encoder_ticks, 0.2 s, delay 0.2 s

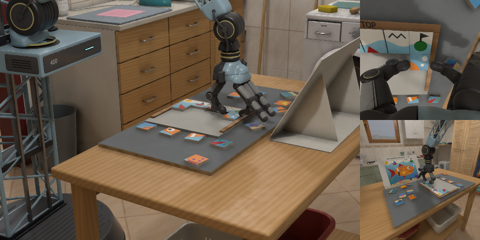R joints -8 44 -1 99 1 34 14, 755 83 37, 4 -1 -100, 99 -12 4, 46, tips 0 -36 158, 30 122 159, 0 34 160, -30 125 157. Torso joints 493. Camera 1407 -1544 667, -43 83 -35, 89 45 -3
1955,2553,2031,3178,2056,2433,2203,46,0,-36,158,30,122,159,0,34,160,-30,125,157,493

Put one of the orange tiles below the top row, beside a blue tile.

1971,2530,2034,3188,2053,2446,2185,47,0,-35,158,30,125,156,0,33,160,-30,124,157,493
